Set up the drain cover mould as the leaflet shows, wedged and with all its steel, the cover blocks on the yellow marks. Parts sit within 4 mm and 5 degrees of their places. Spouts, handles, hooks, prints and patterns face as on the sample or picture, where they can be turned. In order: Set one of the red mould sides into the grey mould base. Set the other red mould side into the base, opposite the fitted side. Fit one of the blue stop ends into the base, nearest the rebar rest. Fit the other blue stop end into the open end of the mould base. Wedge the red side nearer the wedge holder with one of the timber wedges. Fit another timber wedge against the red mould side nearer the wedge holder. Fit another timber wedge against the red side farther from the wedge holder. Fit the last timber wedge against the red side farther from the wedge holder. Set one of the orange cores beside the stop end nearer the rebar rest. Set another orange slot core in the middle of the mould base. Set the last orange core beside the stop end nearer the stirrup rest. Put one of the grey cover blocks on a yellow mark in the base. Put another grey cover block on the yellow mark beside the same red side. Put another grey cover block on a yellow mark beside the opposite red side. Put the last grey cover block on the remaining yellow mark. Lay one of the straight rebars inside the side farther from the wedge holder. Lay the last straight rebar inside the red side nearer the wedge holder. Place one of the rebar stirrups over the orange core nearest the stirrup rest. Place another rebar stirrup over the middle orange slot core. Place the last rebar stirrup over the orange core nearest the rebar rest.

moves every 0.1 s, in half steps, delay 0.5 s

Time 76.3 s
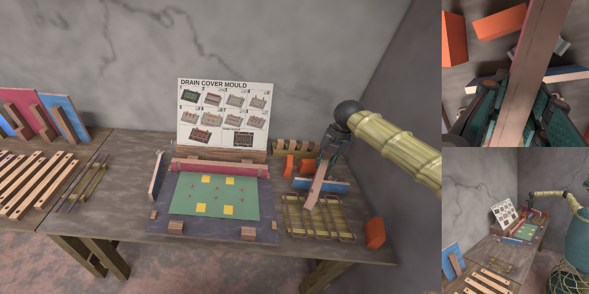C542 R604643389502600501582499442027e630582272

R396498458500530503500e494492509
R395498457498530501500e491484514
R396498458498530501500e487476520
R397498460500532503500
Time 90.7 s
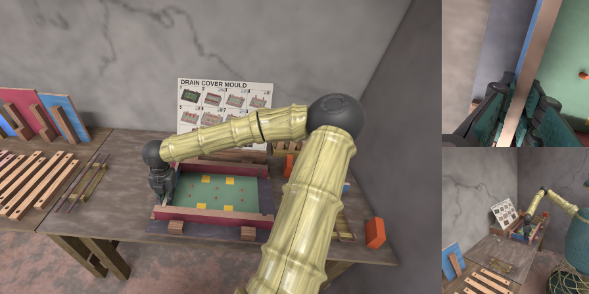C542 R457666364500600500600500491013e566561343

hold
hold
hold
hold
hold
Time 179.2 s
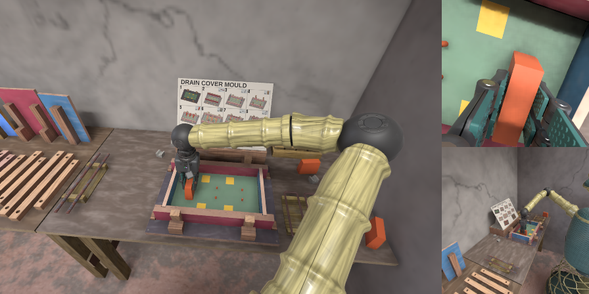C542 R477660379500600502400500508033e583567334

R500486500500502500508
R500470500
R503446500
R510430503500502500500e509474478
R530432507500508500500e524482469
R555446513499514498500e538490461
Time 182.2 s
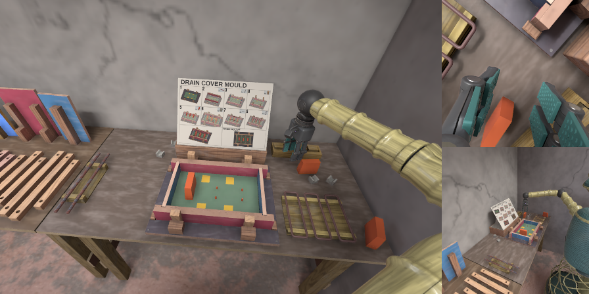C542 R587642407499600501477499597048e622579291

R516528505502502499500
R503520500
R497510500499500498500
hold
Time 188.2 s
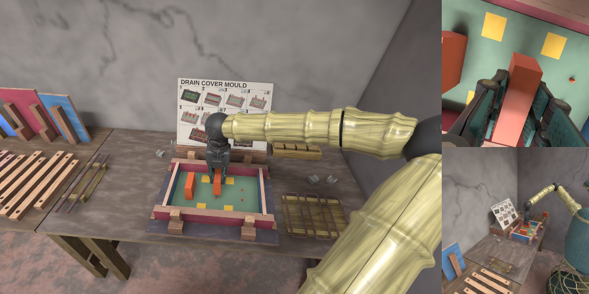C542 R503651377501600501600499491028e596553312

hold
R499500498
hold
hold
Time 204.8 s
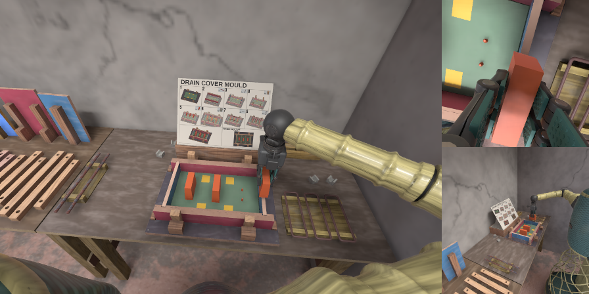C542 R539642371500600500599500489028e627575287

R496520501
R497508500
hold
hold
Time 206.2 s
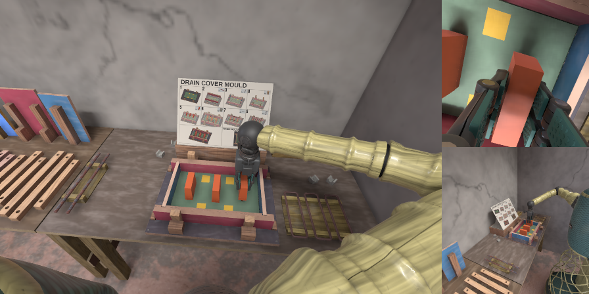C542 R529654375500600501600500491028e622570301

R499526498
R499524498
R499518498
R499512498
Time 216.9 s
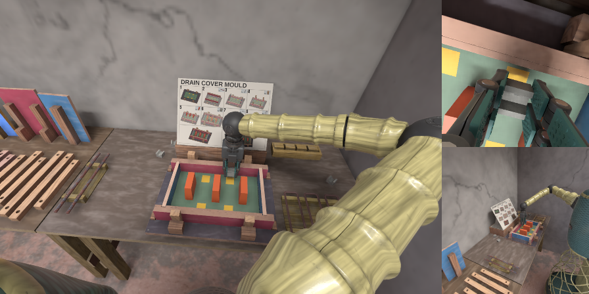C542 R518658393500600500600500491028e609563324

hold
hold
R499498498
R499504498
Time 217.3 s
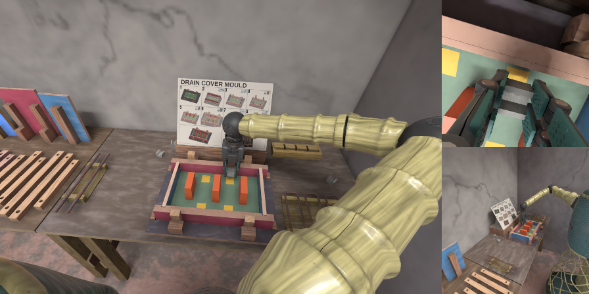C542 R518658393500600500600500491028e609563324

R496514498500498500500
R496526498
R496536498
R497536500
R499532498
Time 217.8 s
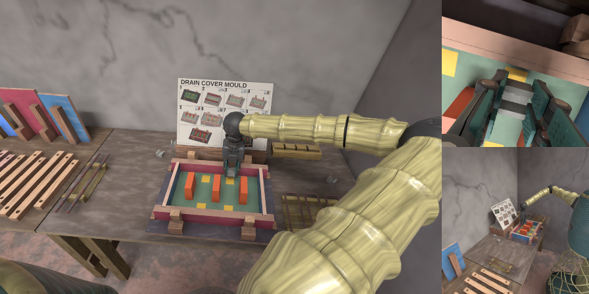C542 R518658394500600500600500491028e609563324

R500524500
R500514500
R500508500500500500510
R499502498500500500508
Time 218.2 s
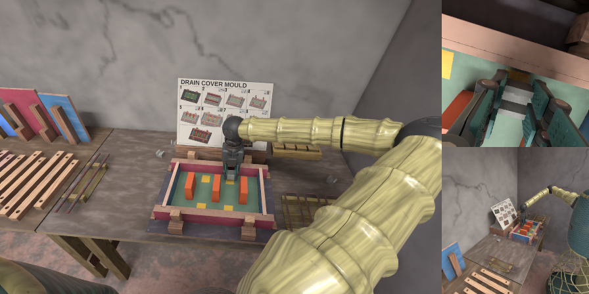C542 R518664393500600500600500492028e608564326

hold
hold
hold
hold
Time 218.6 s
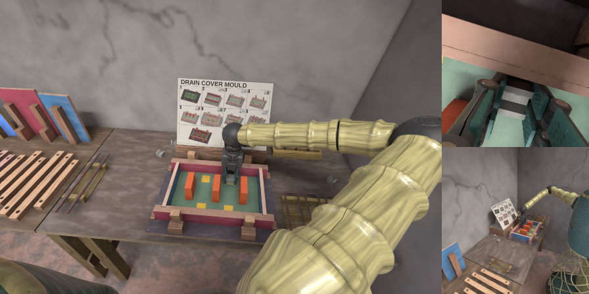C542 R518669393500600500600500491033e607565328

R498488501
R500470500
R499444498e511494484
R502424499500500500508e516492475
R517422500500496500500
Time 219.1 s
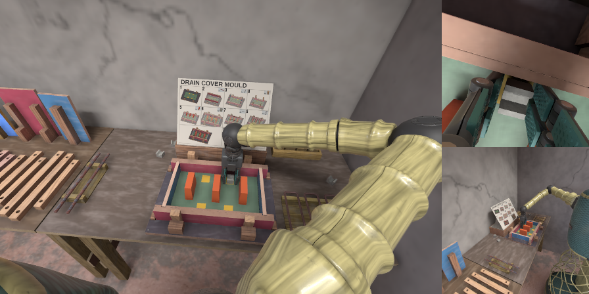C542 R518669393500600500600500492036e607565327

R538430501500494500500
R564450502500490500500
R588474504499484498500
R601492504499480498500
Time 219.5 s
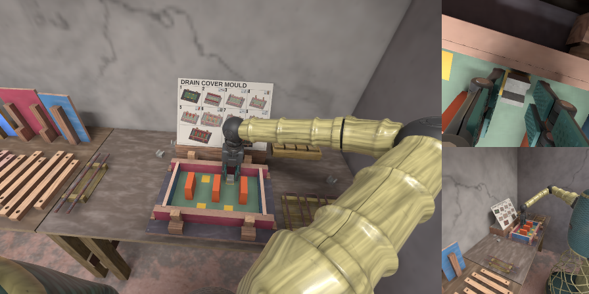C542 R518658393500600500600500492041e609563324

R605500503500480500500
R608500504500480500500
R607498502500478500500
R606498505500478497500
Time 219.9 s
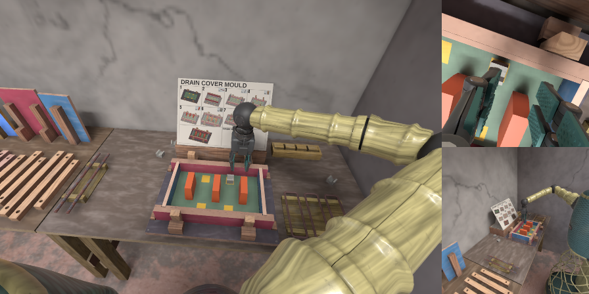C542 R531648394500600501600500500044e617565312

R605500503500478497500
R606500505502478499500
R608500504502480499500e515520456
R606500505500480497500e513514460
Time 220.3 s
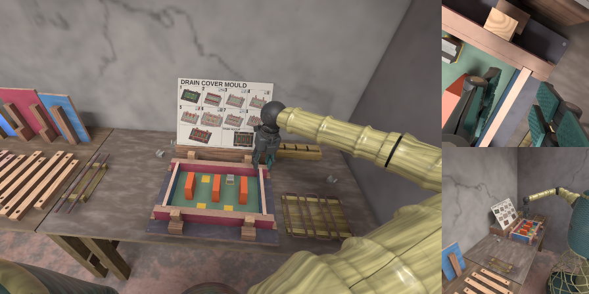C542 R554647395499600500599501515044e624572297

R606500505500478497500e509512468
R605500503500478497500
R605496503500480497500
R604496504502480499500
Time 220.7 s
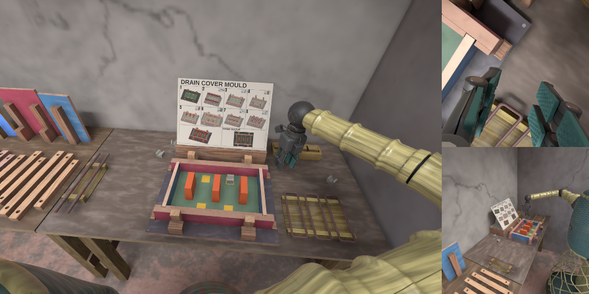C542 R578647395499600501595501531044e628578286

R601498504502478499500
R598502504500480497500
R595510503500482497500
R577528502500486497500
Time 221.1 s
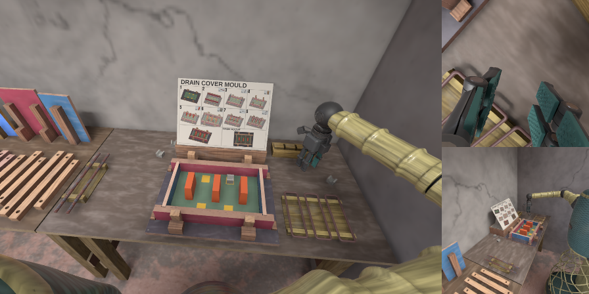C542 R605648396499600500588500547044e629581279

R553546500500490497500
R527552499
R507546500
R495530496
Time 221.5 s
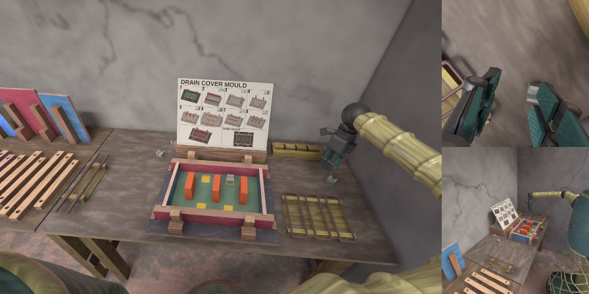C542 R625650397499600500581501558044e630582276

R489516496
R488504497502498499500
hold
hold
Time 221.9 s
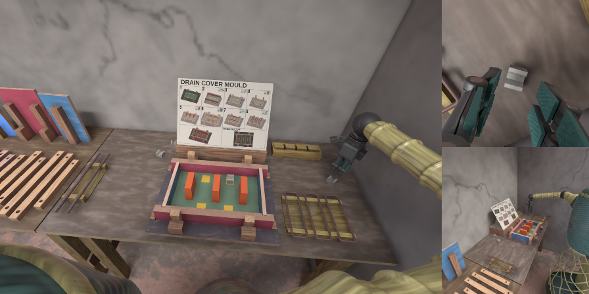C542 R635662398499600500579501562044e629582277

hold
hold
hold
R490504497498500501500
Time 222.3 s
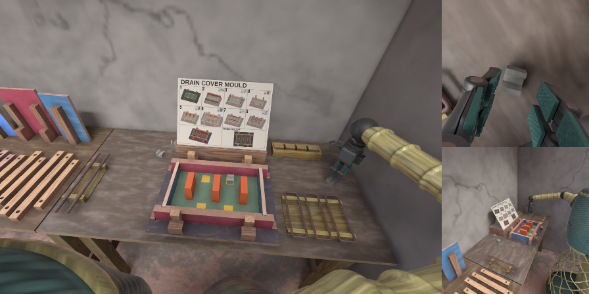C542 R635664398500600501578499562044e630582276

R488504497
R486506498
hold
hold
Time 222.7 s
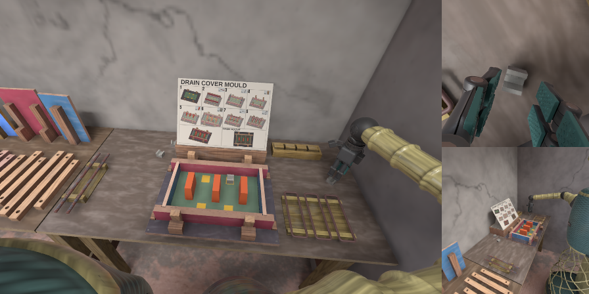C542 R634663398501600501578499562044e630582276

hold
R497510500
R497520500
R497528500
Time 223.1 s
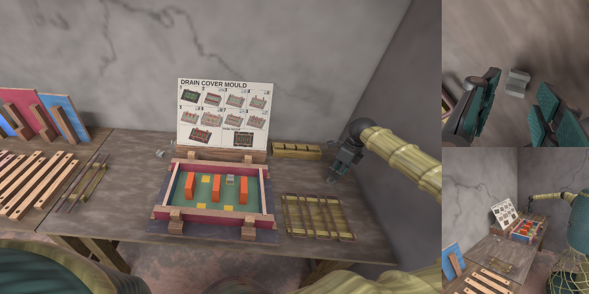C542 R633663398500600501578499562044e630582276

R497532500
R497540500
R496546498
R495536496
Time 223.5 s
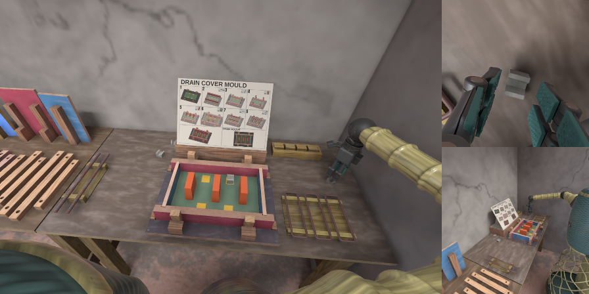C542 R633666398500600501578499562044e630582277

R495520496
R495508496
hold
hold
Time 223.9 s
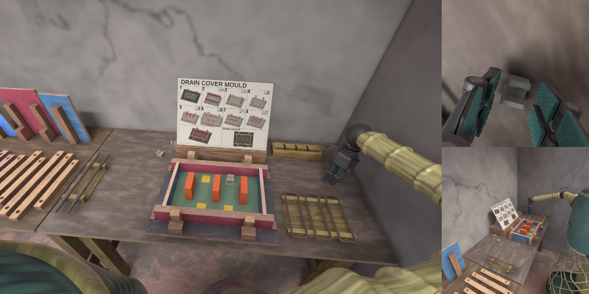C542 R633673398500600501578499562044e629581279

R493500498498500501479
hold
hold
hold
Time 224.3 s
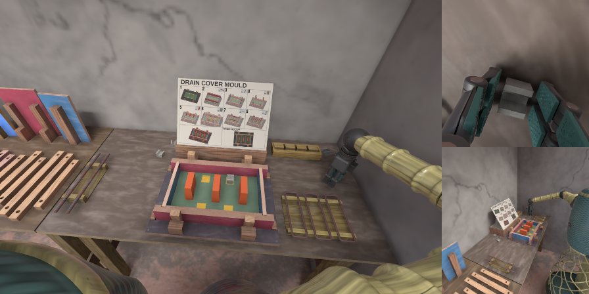C542 R633675398500600501578499562044e629581280

hold
hold
hold
R495502496
R496502495
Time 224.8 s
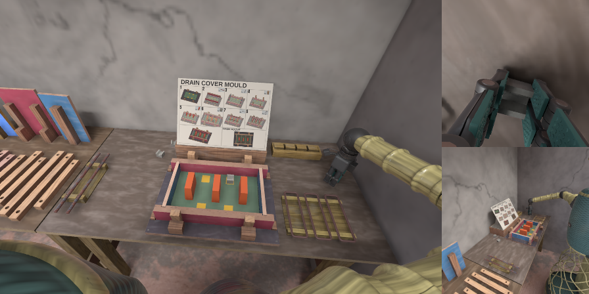C542 R633675398500600501578499562028e629581280

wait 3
R495490496
R495472496
R490446497500498500500
R483422500498496501500
R468406501498488501500
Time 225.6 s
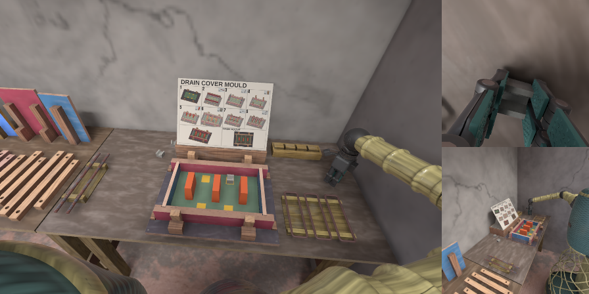C542 R634675398500600501578499562028e629581280

R452404506497480500500
R432416509497468500500
R412432514498456501500
R398454514498446501500
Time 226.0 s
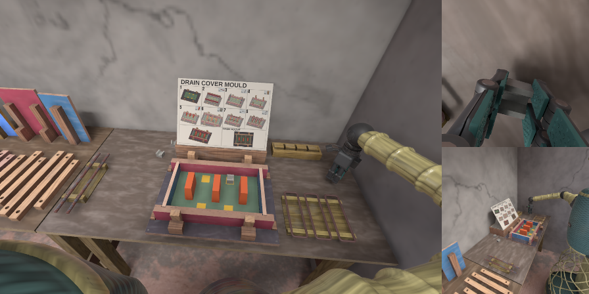C542 R632662398500600501577499564028e630582277

R389472516498442501500
R385488517498442501500
R386498516498446501500
R390502513500446503500
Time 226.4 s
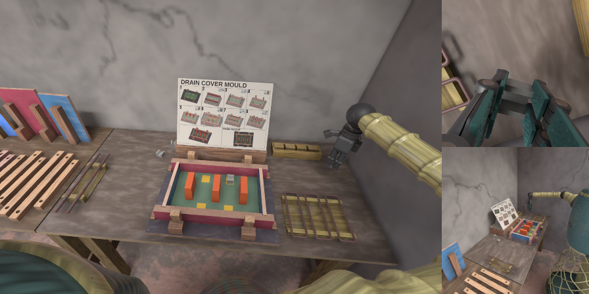C542 R621646400500600501562499579028e629581278

R390504510500446503500
R390504508501446502500
R392502506500446500500
R392502504498446501500
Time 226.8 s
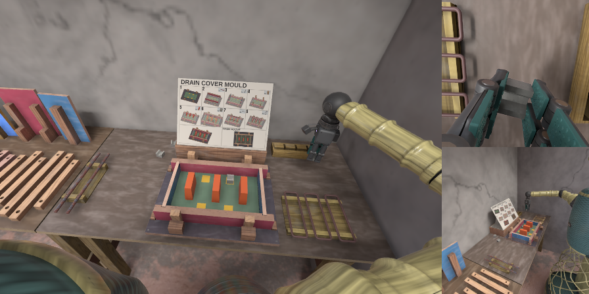C542 R597642403501600500524499597028e627576287

R393504501500446503500
R393504498500446503500e483486538
R396504496500446503500e478490544
R397506493500446503500
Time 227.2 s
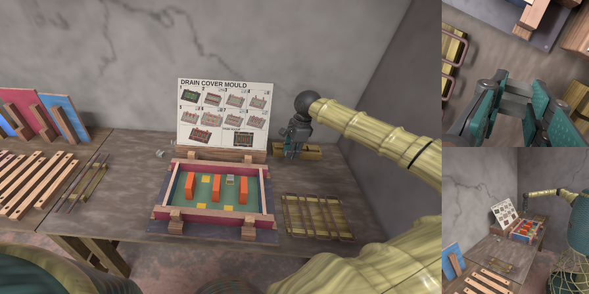C542 R570642405501600501479500598028e624570297

R401506492500448503500
R403504488500446503500
R405506487500446503500
R400506483500448503500e463482553
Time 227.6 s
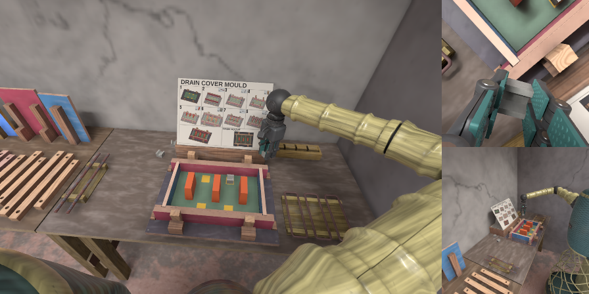C542 R546642404501600500442500581028e618565309

R392500479500448500500e458482557
R388504477500448500500e451482562
R393514478500454500500e449484561
R406532481501464502500e449494559
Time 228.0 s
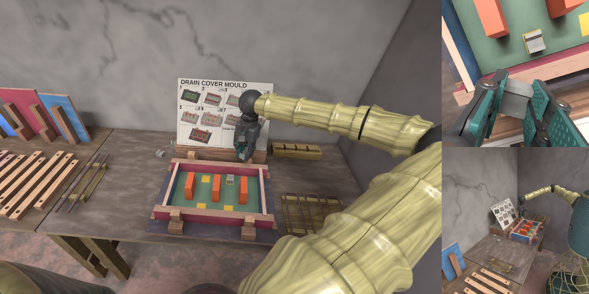C542 R527643402500600500417500556028e611560321

R428542487501476502500e457504550
R453548491500486503500
R472548493
R488536497500498500500
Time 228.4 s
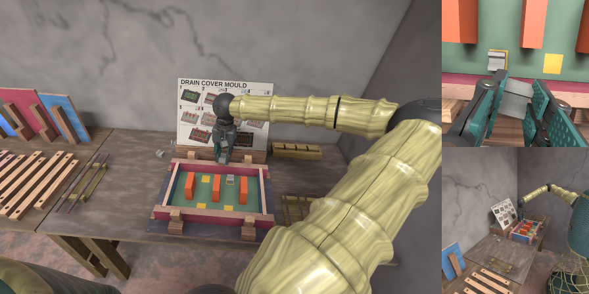C542 R500646397501600500402501518028e600556335

R496522498
hold
R500502500
hold
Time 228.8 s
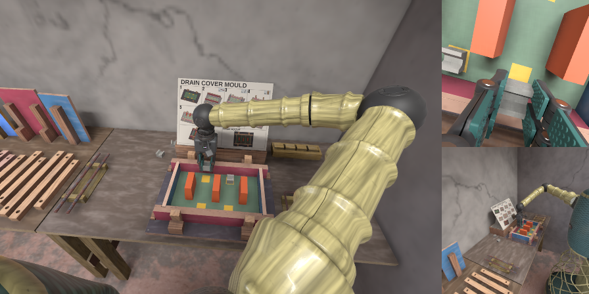C542 R492655396500600500400500509028e592557343

hold
hold
hold
R503498500
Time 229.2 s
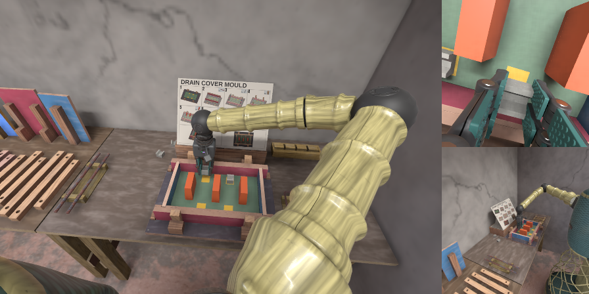C542 R491658396500600500400500508028e591558345

R504496502
R503496500
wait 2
R498510497
R496520495
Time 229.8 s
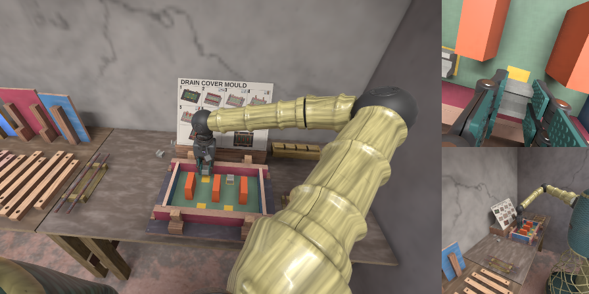C542 R492658396500600500400500509028e592558344

R496534498
R497540500e498520507
R500536500
R502526499
R499518498
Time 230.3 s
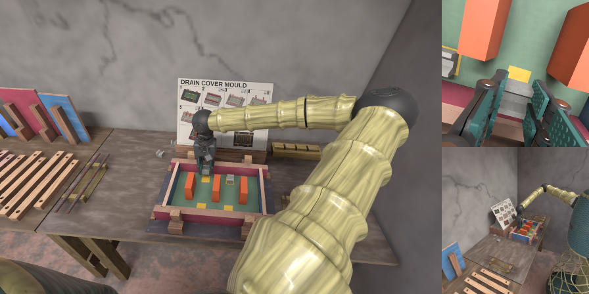C542 R492660395500600500400500509028e591558345

R499512498503500500510
R499506498500500500508
R499502498500502500500
hold
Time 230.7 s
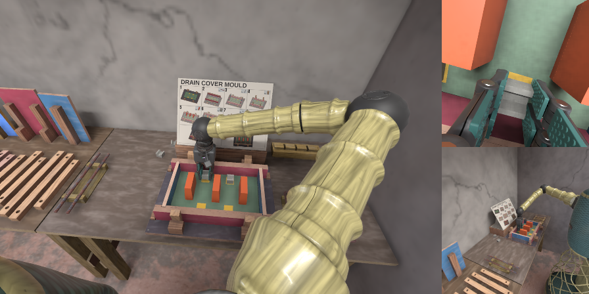C542 R492667396500600500400500509028e590561346

hold
R500498500
hold
hold
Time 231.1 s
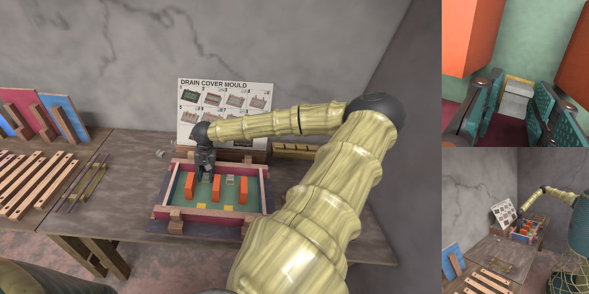C542 R491669396500600500400500509036e590562347

hold
R499486498
R499470498
R499444498500502500500
R494424499500506500508e509474486
R482418503500516500500e504478492
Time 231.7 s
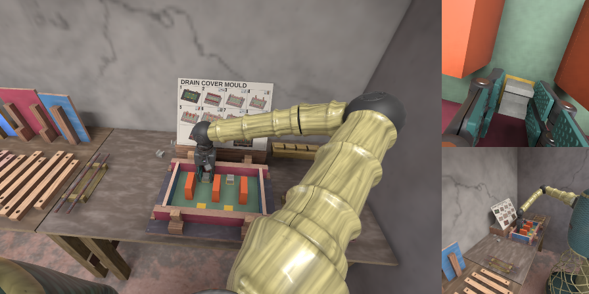C542 R491669396500600501400500509036e590562347

R466432505500526500500
R442456513502540499500
R423482521502554499500
R412494536502562499500e419484562
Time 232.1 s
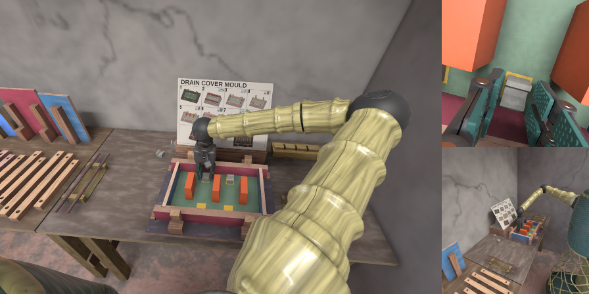C542 R491658395500600501401500511041e592558344

R412498549502568499500e410488563
R415500557502570499500e409492559
R416500561504570499500e408494554
R417500566504568499500e407496550
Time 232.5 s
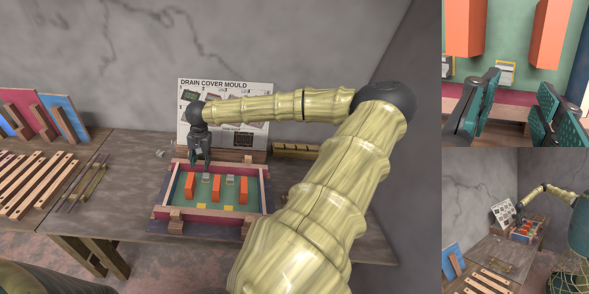C542 R480648398500600502408499539044e584552350

R418498567503570498500e402494546
R419500569503570498500e401500542
R423500568503568498500e401502538
R427502570503570498500e404506532
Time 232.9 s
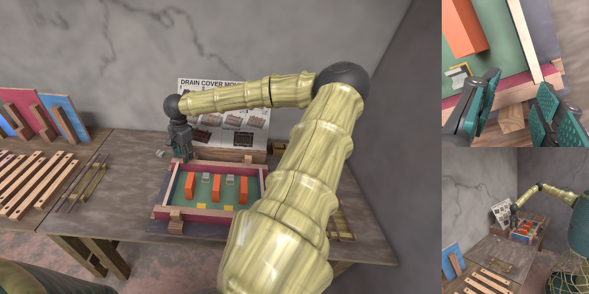C542 R462648410502600502439500579044e564550363

R432510566503566498500e405514530
R442532556503556498500e420526523
R458548544502542499500
R479556526502524499500
